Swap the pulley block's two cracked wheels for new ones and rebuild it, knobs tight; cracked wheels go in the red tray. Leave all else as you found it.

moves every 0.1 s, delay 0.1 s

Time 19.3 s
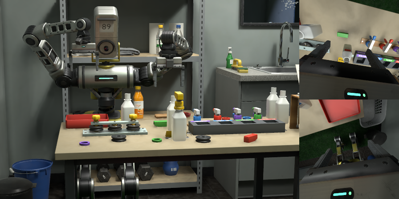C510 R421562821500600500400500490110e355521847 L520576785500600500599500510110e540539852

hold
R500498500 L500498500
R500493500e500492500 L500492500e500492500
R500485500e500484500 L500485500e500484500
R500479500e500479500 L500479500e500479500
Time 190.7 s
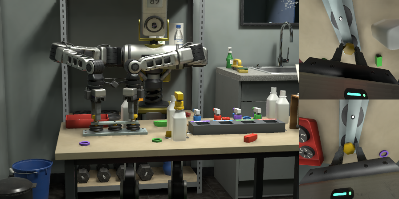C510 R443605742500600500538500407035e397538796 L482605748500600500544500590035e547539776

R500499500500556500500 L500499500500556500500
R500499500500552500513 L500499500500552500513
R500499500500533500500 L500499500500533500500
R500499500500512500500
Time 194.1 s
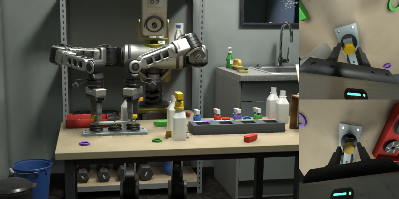C510 R443605742500600500451500587048e396541796 L482604748500600500467500406048e544528778

R500500500500500500460 L500500500500500500460
R500500500500501500460 L500500500500501500460
R499500500500501500465 L500500500500501500464
hold
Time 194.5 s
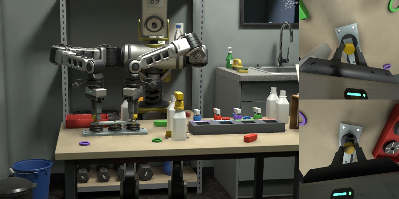C510 R443605742500600500451500587035e396541796 L482605748500600500467500406034e544528778

R499500500501504500500 L500500500500504500500
R499500500500523500500 L500500500500523500500
R499500500500544500500e501497499 L500500500500544500500
R499500500500554500500 L500500500500554500500
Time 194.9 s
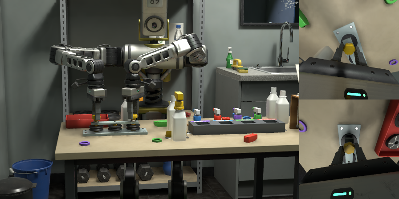C510 R443605742500600500472500596035e396541796 L482605748500600500446500416034e544529778

R499500500500556500500 L500500500500555500500
R499500500500557500500 L500500500500556500500
R499500501500557500500e501495500 L500500500500556500500
R499500501501556500500 L500500500500556500500
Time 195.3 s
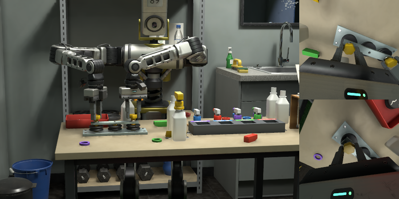C510 R443605742500600500552500586035e396541796 L482605748500600500402500483034e545532777

R499500501501556500500 L500500500500556500500e501504499
R500500501501557500500 L500500500500556500500
R500500501501557500500 L500500500500556500500
R500500501501556500500 L500500500500556500500
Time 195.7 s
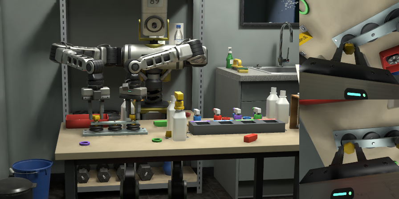C510 R443605742500600500598500519035e396539796 L482605748500600500421500561034e546535776

R500500501501556500500 L500500500500556500500
R500500501500556500500 L500499500500556500500
R500500501500556500500e500495501 L500499500500556500500
R500500501500556500500 L500499500500556500500
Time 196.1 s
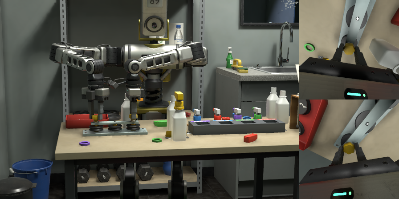C510 R443605742500600500580500440035e396539796 L482605748500600500492500600034e547537776

R500500501500556500500 L500499500500556500500
R500500501500556500500 L500499500500556500500
R500500500500557499500 L500499500500556500500
R500500500500558499500 L500499500500557500500
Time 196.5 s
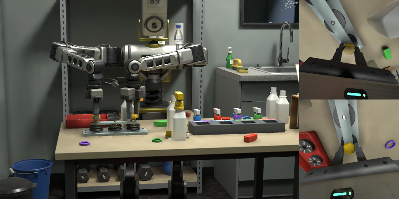C510 R443605742500600500511500401035e397538796 L482605748500600500568500574034e547540776

R499500500501555500500e501495500 L499499500500554500500
R500499500500535500500 L499500501500536500500
hold
L500500500
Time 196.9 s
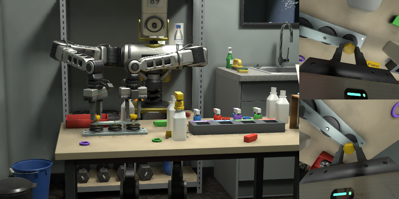C510 R443605742500600500452500412035e397536796 L482605747500600500598500522035e548541775

R500499500500502500500
hold
R500499500500502500522 L500500500500500500522
hold
hold
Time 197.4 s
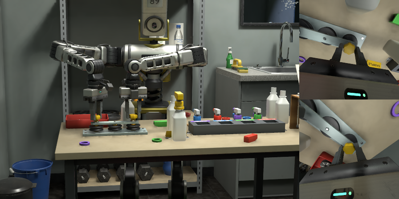C510 R443605742500600500452500412034e397536796 L482605747500600500598500521051e548541775

hold
hold
hold
R500496501 L500496500
R500491501 L500491500
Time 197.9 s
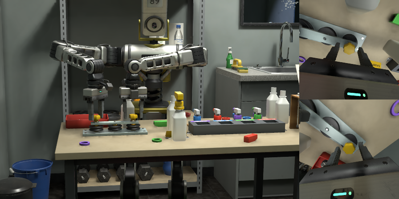C510 R443605742500600500451500413056e397536796 L482605747500600500598500521056e548541775

R500485500 L500484500
R500480500500499500524 L500479501500499500524
R498476501500493500500 L502476501500494500500
R496474503500487500500 L505475503500488500500e506482502
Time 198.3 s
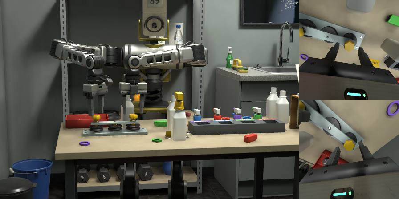C510 R443599742500600500451500413074e397534797 L482598748500600500598500521073e548538776

R489472508500485500500 L511472508500484500500
R482470514500484500500 L518470513500484500500
R476472519500484500500 L525471518500484500500
R473476521501484500500 L529476520501484500500
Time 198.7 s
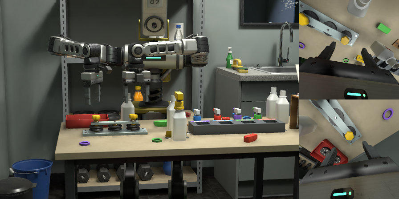C510 R438587746500600500471500404080e393531802 L486586751500600499591500541080e554529776

R471480522501484500500 L530481521501484500500
R471485521500484501500 L529485521501484500500
R476490518500484501500 L525489518500484500500
R482493514500486500500 L519493513500486499500
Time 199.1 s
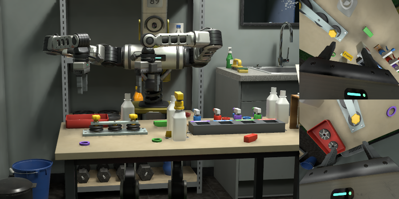C510 R426578755500600500495500400080e385531814 L499577760499600500578501562080e569523779

R489497508501491500500 L511497507501491499500
hold
hold
hold
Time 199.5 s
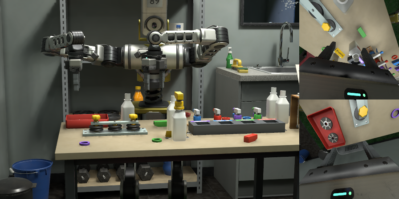C510 R421576759500600500509500400080e382532818 L504575764500600500569500572080e574521781

hold
hold
L500500500
hold
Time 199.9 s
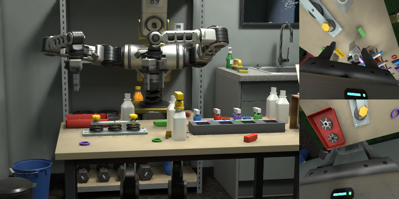C510 R421576759500600501509501400080e382532818 L504576764500600500569500572080e574521780

hold
hold
hold
hold
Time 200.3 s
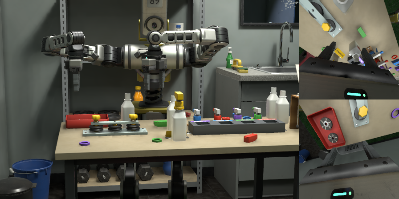C510 R421576759500600501508501400080e382532818 L504576764500600500569500572080e574521780

done
